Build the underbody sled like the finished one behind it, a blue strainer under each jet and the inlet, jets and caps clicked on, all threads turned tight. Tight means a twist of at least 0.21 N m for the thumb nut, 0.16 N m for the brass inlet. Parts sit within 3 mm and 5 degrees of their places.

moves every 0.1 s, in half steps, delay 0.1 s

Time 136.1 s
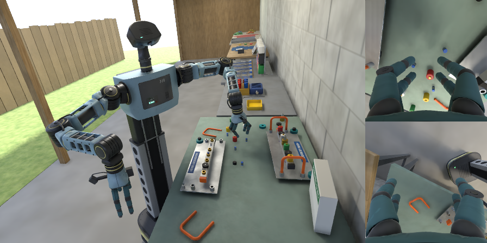C525 R431643405501600500474500597112t518435631i519565631m481565631r481435631e369591450 L569665545512599504405513472042t519529631i519471632m481471631r481529631e556582614

L606512620491418505500
L606512620491416505500
L606512620494416505500
L605512619494418505500
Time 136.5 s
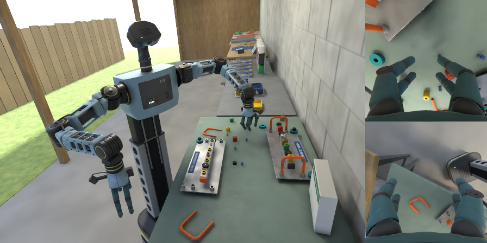C525 R431643405501600500474500597112t518435631i519565631m481565631r481435631e369591450 L588668565507600502430506429042t519529631i519471632m481471631r481529631e549582625

L602510615494420505500
L597510609497424505500
L584510594498434504500
L566512575500448503500
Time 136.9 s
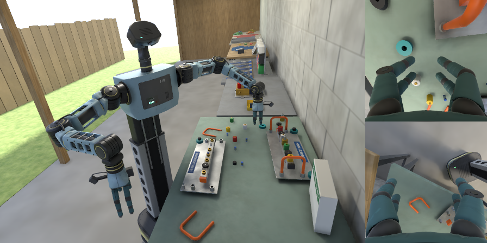C525 R431643405501600500474500597112t518435631i519565631m481565631r481435631e369591450 L606670585502600500472501404042t519529631i519471632m481471631r481529631e549582626

L542516545498466501500
L521520522500484500500
L505518506
L498512501502500499500
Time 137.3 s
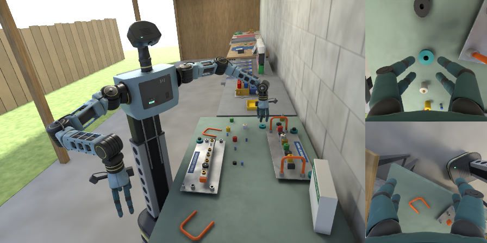C525 R431642405500600500474500597112t518435631i519565631m481565631r481435631e369591450 L615673595500600499496499400042t519529631i519471632m481471631r481529631e552583622

hold
hold
hold
hold
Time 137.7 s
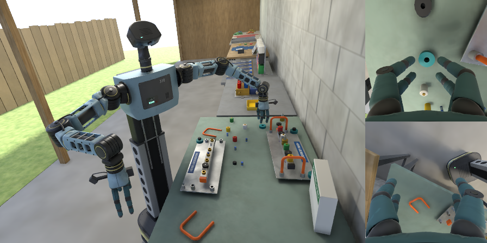C525 R431643405500600500474500597112t518435631i519565631m481565631r481435631e369591450 L615674596500600500496500400042t519529631i519471632m481471631r481529631e552583621

hold
hold
L496498498
hold
L496498498
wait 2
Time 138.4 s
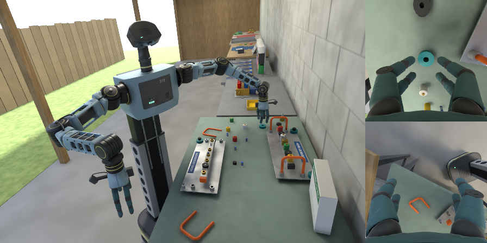C525 R431643405500600500474500597112t518435631i519565631m481565631r481435631e369591450 L615674595500600500496500400042t519529631i519471632m481471631r481529631e552583621

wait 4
L498514501
L500528503
L500544503
L500550503
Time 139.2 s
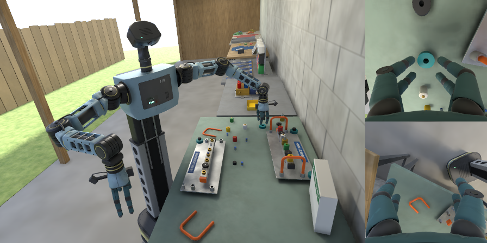C525 R431643405501600500474500597112t518435631i519565631m481565631r481435631e369591450 L615677595500600500496500400042t519529631i519471632m481471631r481529631e553584620

L500546500
L498536501t500494500i500507500m500506500r500495500
L497520500t500488500i500512500m500512500r500488500
Lt500491500i500508500m500509500r500491501
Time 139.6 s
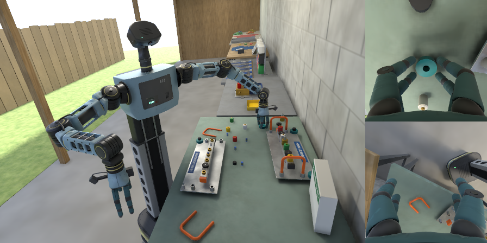C525 R431643405500600500474500597112t518435631i519565631m481565631r481435631e369591450 L615685595500600500496500400035t519526631i519474632m481473631r481526631e555586616

Lt500494498i500510497m500510497r500491498
Lt500489495i500520492m500518493r500483493
Lt500483492i500529486m500528487r500473487
Lt500482493i500529486r500473487
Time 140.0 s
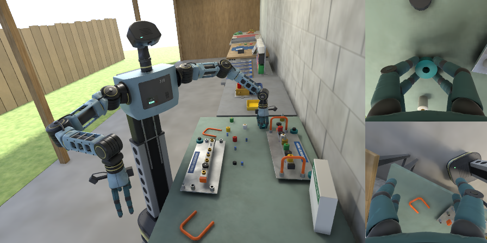C525 R431643405500600500474500597112t518435631i519565631m481565631r481435631e369591450 L615686595500600500496500400023t519519630i519480631m481480631r481520631e555587615

Lt500484494
L498498501t499488496i500521491m500520491r500479491
Lt498489496i500520491m500518492r500480491
L498496501
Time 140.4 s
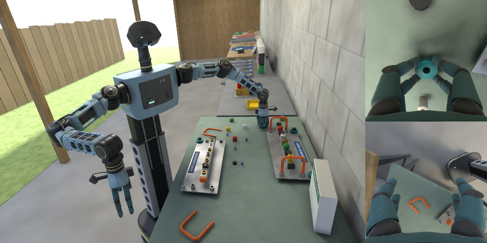C525 R431643405500600500474500597112t518435631i519565631m481565631r481435631e369591450 L615686595500600500496500400018t520517629i519483630m481483630r481518630e555587615

L496480498t498488496i500521491m500519492
L489464493
L462456464t499487495i500522490m500520491r500478490
L430458433m500521491
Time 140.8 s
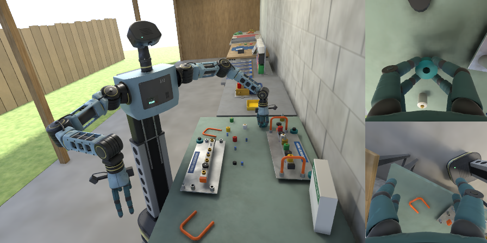C525 R431643405500600500474500597112t518435631i519565631m481565631r481435631e369591450 L614682594500600500496500400018t519517629i519483630m481483630r481518630e555586617

L403464404500498500500t499486494i500524488m500523489r500476488
L389468389t499484494i500526487m500525488r500473487
L381474383
L380478381
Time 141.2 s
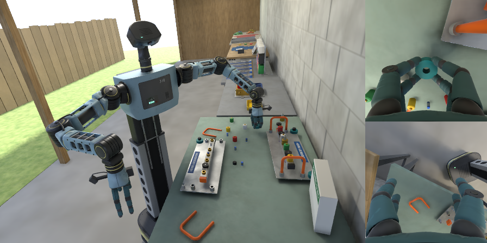C525 R431643405500600500475500597112t518435631i519565631m481565631r481435631e369591450 L598677579501600500497500400017t520517629i519483630m481483630r481517630e550583624

L380478381r501474487
L380478381500498503500
L378478383
L377478381e537508441
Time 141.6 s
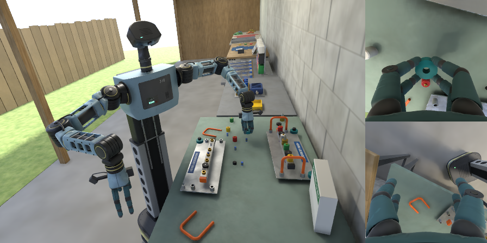C525 R431643405500600500474500597112t518435631i519565631m481565631r481435631e369591450 L578673558501600501498501400017t520516629i519483630m481483630r481517630e551583622

L378478383e540508423
L380478381498498501500e542508409
L381478383i501527487m501525488r501474487e540508395
L381478383e535510378
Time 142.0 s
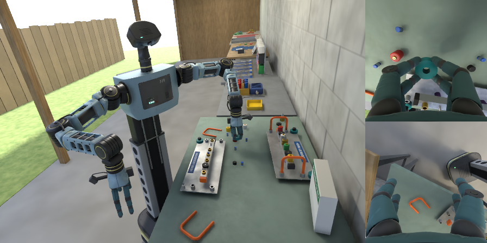C525 R431643405500600500474500597112t518435631i519565631m481565631r481435631e369591450 L557669537501600500499500400017t520516629i519483630m481483630r481517630e558584610

L381478383i501527487m501525488r501474487e528508366
L381478383i501527486m501525487r501474486
L381478383498498501500i501527486m501525487r501474486
L381476383i501527486m501525487r501474486
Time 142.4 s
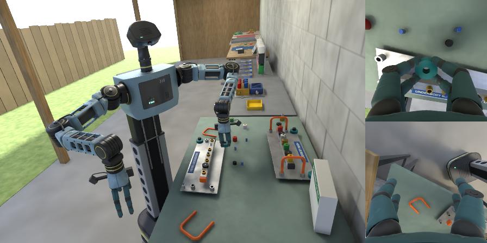C525 R431643405500600500474500597112t518435631i519565631m481565631r481435631e369591450 L537666517501600501499501400017t520516629i519483630m481484630r481517629e563586588

L382478384i501527487m501525488r501474487
L382478384i501527487m501525488r501474487
L382478384i501527487m501525488r501474487e441504352
L382476384498498501500i501527486m501525488r501474487e429504362
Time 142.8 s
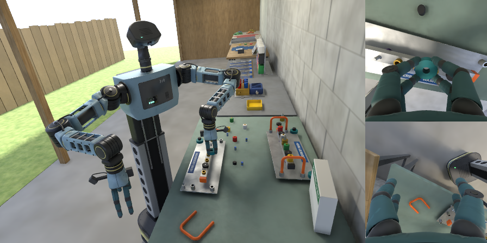C525 R431643405500600500475500597112t518435631i519565631m481565631r481435631e369591450 L517662496501600501500501400017t520516629i519483630m481484630r481517629e559589561

L382476384i502527486m502525488r502474487e415504371
L384478386t498485494i502527486m502525488r502474487e401506379
L388480388i502527486m502524488r502474487
L396484394i502527486m502524488r502474487
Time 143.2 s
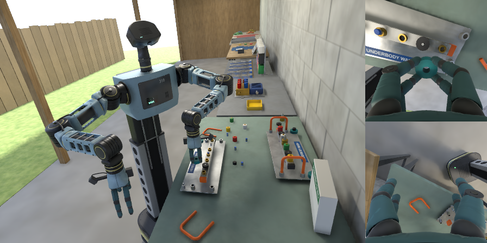C525 R431643405500600500474500597112t518435631i519565631m481565631r481435631e369590450 L496658476500600501501501400017t520516629i519483630m481484629r481517629e545589538

L414502413i502527486m502524488r502474487
L434526435i502527486m502524488r502474487
L463552461i502527486m502524488r502474487
L484566480i502527486m502524488r502474487
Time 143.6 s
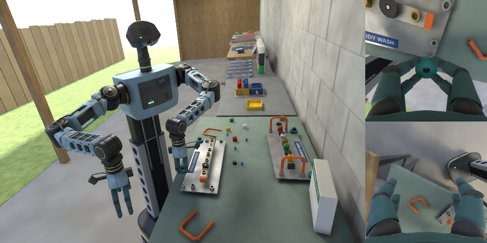C525 R431643405501600500475500597112t518435631i519565631m481565631r481435631e369591450 L480660461500600501501501400017t520516629i519483630m481484629r481517629e526591524

L498562494497498500500i502527486m502524488r502474487
L503548500i502527486m502524488r502474487
L503530503i502527486m502524488r502474487
L503518503t498488495i502524488m502521490r502477489
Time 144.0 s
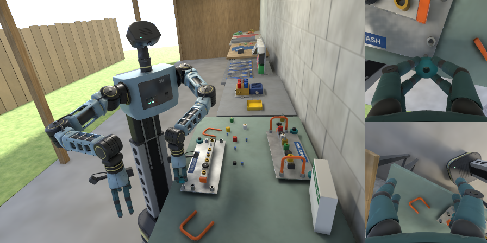C525 R431643405501600500474500597112t518435631i519565631m481565631r481435631e369591450 L479670459500600501502501400017t520516629i519483630m481484629r481517629e520596522

L503510503t498491497i502519492m502515494r502482493
Li502519492m502515494r502482493
L501502502i502519492m503515494r502482493
Li503519492m503516494r503482492
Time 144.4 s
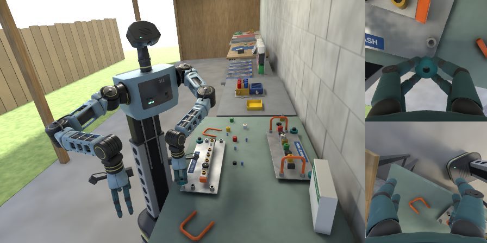C525 R431643405501600500475500597112t518435631i519565631m481565631r481435631e369591450 L479672459500600500502500400018t520517630i519483630m481484630r481517630e520597522

Li503519492m503515494r503482492
Li503519492m503516494r503482492
L501498504i503519492m503516493r503482492
Li503519492m503516493r503482492
Li503519492m503516493r503482492
Li503519492m503516494r503482492
Li503519492m503515494r503482492
L501498504i503519492m503515494r503482492
L502498506i503519492m503516494r503482492
Li503519492m503516494r503482492
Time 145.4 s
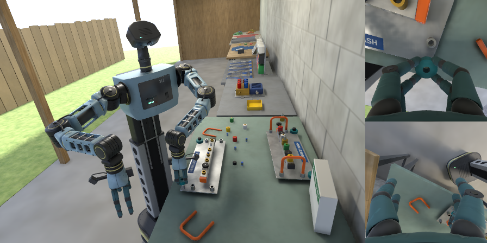C525 R431643405501600500474500597112t518435631i519565631m481565631r481435631e369591450 L479672459500600500502500400018t520517630i519483630m481484630r481517630e520597522

Li503519492m503516494r503482492
Li503519492m503516494r503482492
Li503519492m503516494r503482492
Li503519492m503516494r503482492
Li503519492m503516493r503482492
Li503519492m503516493r503482492
Li503519492m503516494r503482492
Li503519492m503515494r503482492
Li503519492m503515494r503482492
Li503519492m503516494r503482492
Li503519492m504516494r503482492
Li504519492m504515494r503482492
L501502504i504519492m504516494r504482492
L501508504i504519492m504516494r504482492
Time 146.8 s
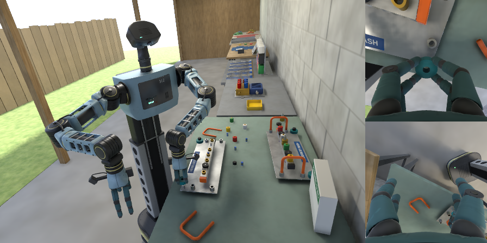C525 R431643405501600500474500597112t518435631i519565631m481565631r481435631e369591450 L480672460500600500502500400018t520517630i519483630m481484630r481517630e520597522

L501516504i504519492m504516494r504482492
L501518504i504519492m504516494r504482492
L500518503i504519492m504516494r504482492
L500516503i504519492m504516494r504482492
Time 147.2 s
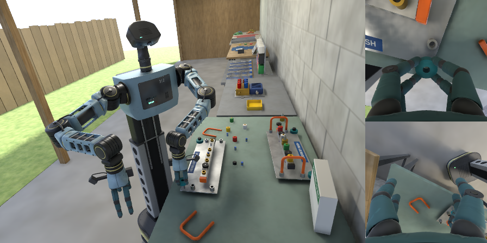C525 R431643405501600500474500597112t518435631i519565631m481565631r481435631e369591450 L480674460500600500501500400018t520517630i519483630m481484630r481517630e520598523

L500516503i504519492m504516494r504482492
L501516504i504519492m504516494r504482492
L503512503i504519492m504516494r504482492
Lt498489496i504520491m504517493r504480491
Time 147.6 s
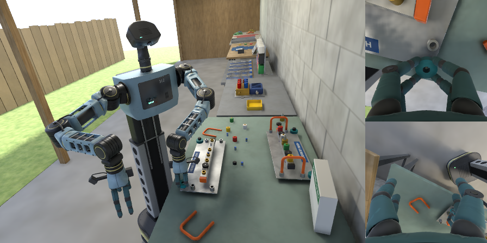C525 R431643405501600500474500597112t518435631i519565631m481565631r481435631e369591450 L480677460500600500502500400018t520517630i519483630m481484630r481517630e518600523

Li504520491m504517493r504480491
Li504520491m504517493r504480491
Li504520491m504517493r504480491
Li504520491m504517493r504480491
L500502503i504520491m504517493r504480491
L500508503i504520491m504517493r504480491
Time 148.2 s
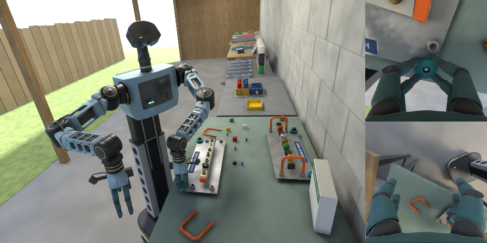C525 R431643405501600500474500597112t518435631i519565631m481565631r481435631e369591450 L480678460500600500502500400018t519517630i519483630m481484630r481517630e518600523

L500512503i504520491m504517493r504480491
L500514503i504520491m504517493r504480491
L500510503t499495498i502511496m502509497r502490496
Lt500499500i500499500m500499500r500499500
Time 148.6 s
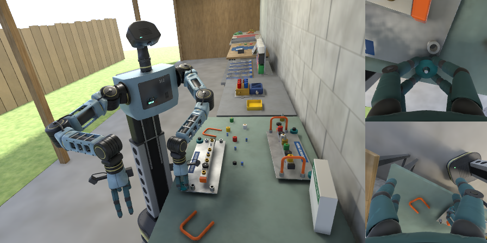C525 R431643405501600500474500597112t518435631i519565631m481565631r481435631e369591450 L480680460500600500502500400018t519517630i519483630m481484630r481517630e517601523

Lt500502500i500498500m500498500r500502500
Lt500504500i500496500m500496500r500504500
L501490504t499508500i500493500m500493500r500507500
L501474504t499508501i500492501m500491501r500508501
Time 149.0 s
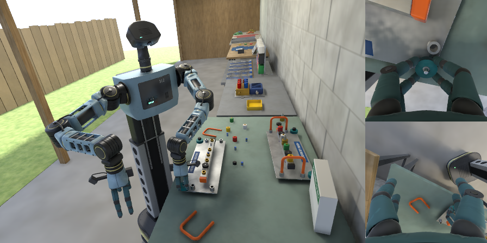C525 R431643405501600500474500597112t518435631i519565631m481565631r481435631e369591450 L480681460500600500502500400025t520521630i519479630m481480630r481521630e517602523

L509444508t499501501i500499501m500498501r500501501
L524412519500498500500
L554406538500496500500
L590428563500492500500
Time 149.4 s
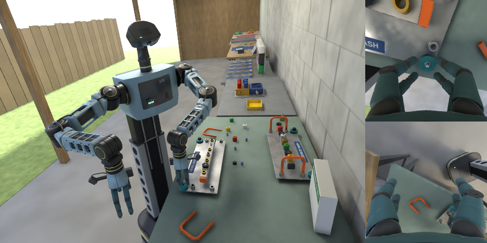C525 R431643405501600500474500597112t518435631i519565631m481565631r481435631e369591450 L482671461500600500502500400031t519524631i519476631m481476631r481524631e522598523

L621460582500490500500
L636482593501488502500
L638494596503488500500
L638496596503488500500
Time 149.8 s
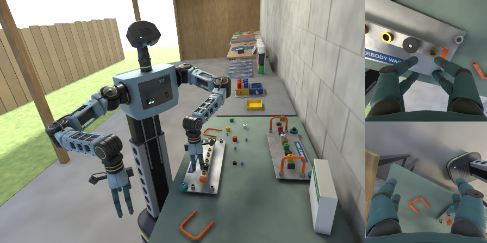C525 R431643405501600500474500597112t518435631i519565631m481565631r481435631e369591450 L502663474500600499508499400030t519523631i519477631m481477631r481523631e541591535

L638498596503490500500
L641500597503490500500
L636502593503490500500
L626504588502490499500
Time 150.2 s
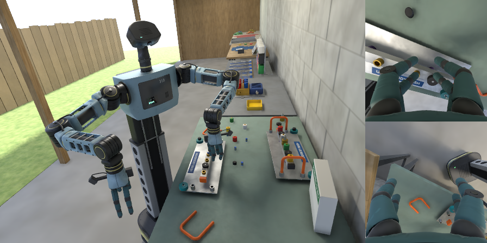C525 R431643405501600500475500597112t518435631i519565631m481565631r481435631e369591450 L526663490500600499514499401030t519523631i519477631m481477631r481523631e556589555

L602518571502490499500
L570540551
L540554530
L517550515
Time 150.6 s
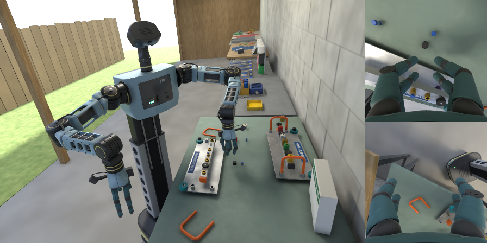C525 R431643405501600500474500597112t518435631i519565631m481565631r481435631e369591450 L542667501500600499519499402030t519523631i519477631m481477631r481523631e562589571

L507536505
L500522503
L500512503
L500508503
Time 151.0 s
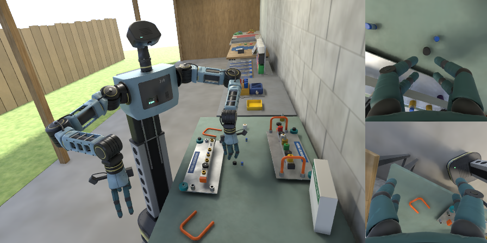C525 R431643405501600500474500597112t518435631i519565631m481565631r481435631e369591450 L544673502500600500519500402030t519523631i519477631m481477631r481523631e561591572

hold
hold
hold
hold
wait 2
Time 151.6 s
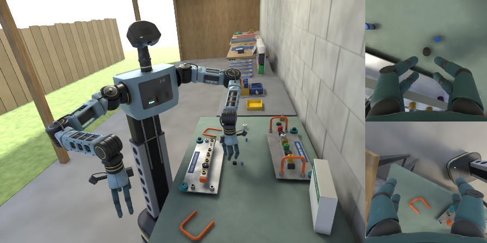C525 R431643405501600500474500597112t518435631i519565631m481565631r481435631e369591450 L544674502500600500519500402030t519523631i519477631m481477631r481523631e561592572

hold
L500514503
L500528503
L500546503e494516487
L501552502e493516482
L501548502
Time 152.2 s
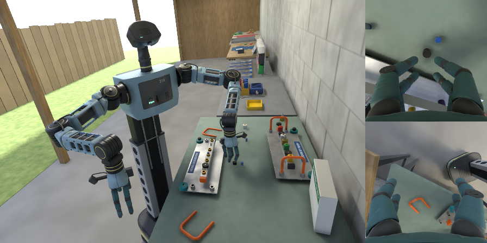C525 R431643405501600500474500597112t518435631i519565631m481565631r481435631e369591450 L544678502500600500519500402030t519523631i519477631m481477631r481523631e561594571

L501536502t500496500i500506500m500505500r500496500
L500520503
L500508503t500496500i500506500m500505500r500496500
Lt500496500i500506500m500505500r500496500
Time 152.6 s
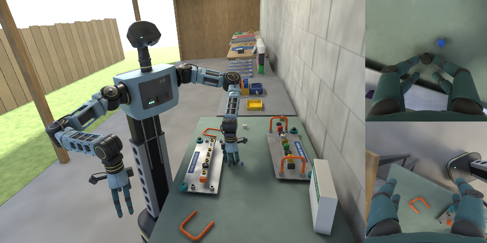C525 R431643405501600500474500597112t518435631i519565631m481565631r481435631e369591450 L544686502500600500519500402023t519520631i519481631m481480631r481520631e560596569

Lt500496500i500506500m500505500r500496500
Lt500501500i500501499m500505500r500496500
Lt500501500m500505500r500496500
Lm500505500r500496500
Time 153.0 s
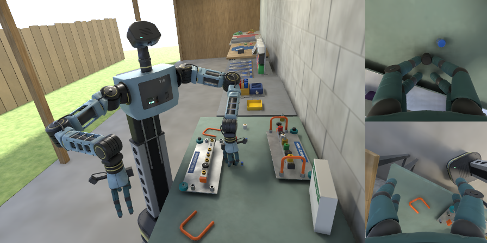C525 R431643405501600500474500597112t518435631i519565631m481565631r481435631e369591450 L544686502500600500519500402018t519518631i519484632m481486631r481516631e560596569

Lr500496500
Lt500499500m500501500r500499500
L500496503t500491497i500513496m500511495r500489496
L500482503t500483493i500524489m500522488r500479489
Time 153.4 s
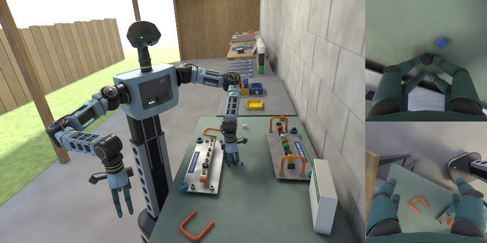C525 R431643405501600500474500597112t518435631i519565631m481565631r481435631e369591450 L544686502500600500519500402019t519519631i519484631m481490631r481512631e560596569

L498462501t500479490i500530483m500527482r500473483
L494426499500496500500m500523485r500477485
L486396493500490500500i500531483m500523485
L459392472500468500500t500481492
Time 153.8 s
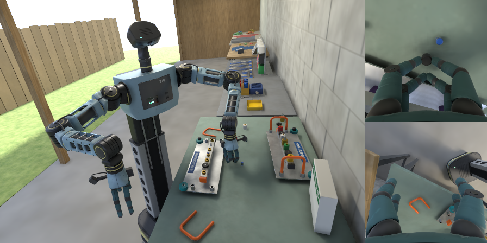C525 R431643405501600500474500597112t518435631i519565631m481565631r481435631e369591450 L544680501500600500520500402014t519516630i519486630m481496628r481506628e560594570

L426408447501444502500
L394440424501420502500
L378466411501408502500
L370484407500404500500e443510376
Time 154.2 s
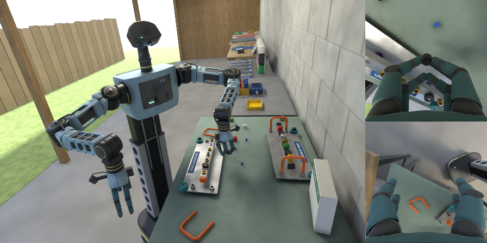C525 R431642405500600500474500597112t518435631i519565631m481565631r481435631e369591450 L534664494500600500546500411014t519516630i519486630m481496628r481506628e560589563

L370490407500402500500
L370490407498402501500
L371490409498402501500
L373488408497402500500
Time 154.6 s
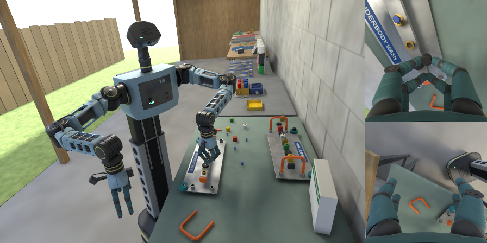C525 R431643405501600500474500597112t518435631i519565631m481565631r481435631e369591450 L511662477500600501587500451014t519516630i519486630m481496628r481506628e548591542

L377490412497406500500
L390500422497416500500
L410512437497430500500
L442534457497452500500
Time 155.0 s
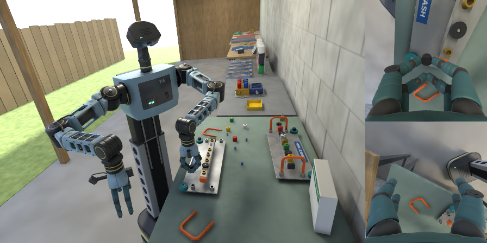C525 R431643405501600500474500597112t518435631i519565631m481565631r481435631e369591450 L489660462500600501600500505014t519516630i519486630m481496628r481506628e529594526

L467550475497472500500
L487552490
L499544498
L501528502498498501500
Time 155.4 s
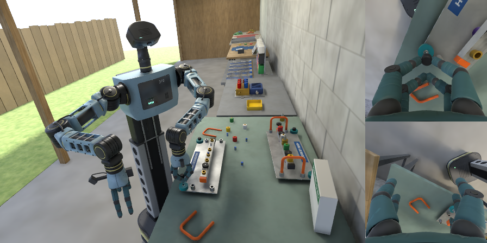C525 R431643405501600500474500597112t518435631i519565631m481565631r481435631e369591450 L481667456500600501596499527014t519516630i519486630m481496628r481506628e517597521

L503518503
hold
L501504504
hold
